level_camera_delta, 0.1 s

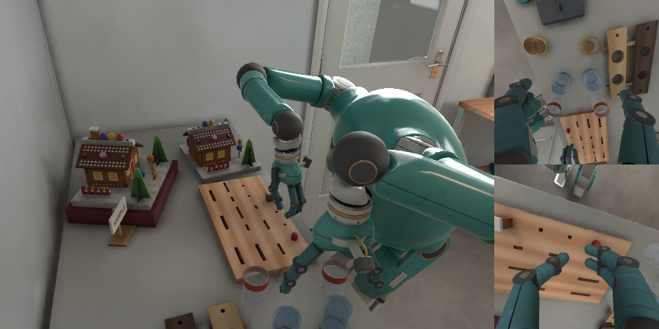R 118 583 762, 5 100 -7, 62 -9 -78, 23, tips 0 -20 145, 12 20 147, -12 20 147. L 150 459 402, -1 100 0, -100 -1 -9, 126, tips 0 75 145, 12 -74 147, -12 -74 147. Base. Camera 652, 1 51 86, 100 -3 0

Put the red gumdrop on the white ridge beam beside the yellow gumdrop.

R520516469500494500499t500500499i500500500m500500500 L500500500500500500500 B500500500
